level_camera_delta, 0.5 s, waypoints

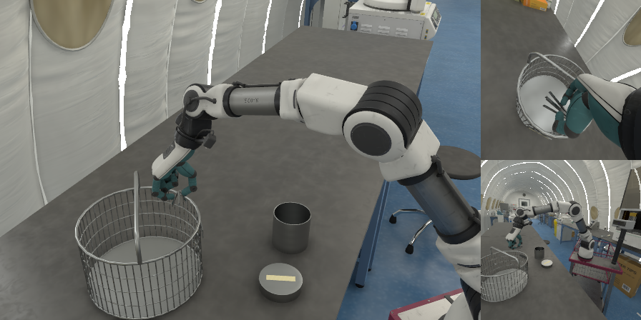R -136 604 841, 20 98 4, -96 21 -20, 7, tips 18 30 107, 18 61 108, 6 44 65, -10 42 58. Camera 831, 0 51 86, 100 -1 0

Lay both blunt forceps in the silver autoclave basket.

R424663489498500513496t499502498i500495498m500500500r500499501
